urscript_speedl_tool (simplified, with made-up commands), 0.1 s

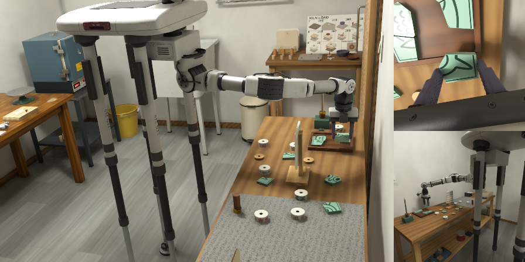R 530 799 1629, -1 100 -1, 97 1 -25, 57. Base. Camera 877, -4 40 92, 99 10 0

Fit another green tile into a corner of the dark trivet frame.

speedl(in_tool([0.057, 0.008, 0.085, 0.00, 0.02, 0.11]), a=5)
rq_move(145)
set_base([0.000, 0.000, 0.00])
